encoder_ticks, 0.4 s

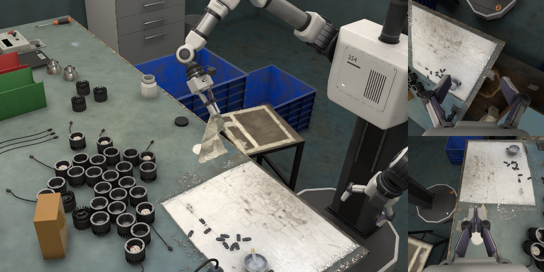R joints 132 26 89 28 -62 50, 565 -274 206, -6 71 -71, 100 9 0, 2. L joints 143 26 101 -1 -45 6, 538 325 210, 0 -34 -94, -34 88 -32, 96. Torso joints 619. Camera 1404 721 1060, -50 -63 -59, -80 60 4
3548,2342,3060,2364,1343,2614,2,3679,2339,3192,2031,1538,2116,96,619

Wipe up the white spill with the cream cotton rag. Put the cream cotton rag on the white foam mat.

3473,2398,2997,2325,1332,2574,1,3678,2339,3192,2031,1537,2116,96,619
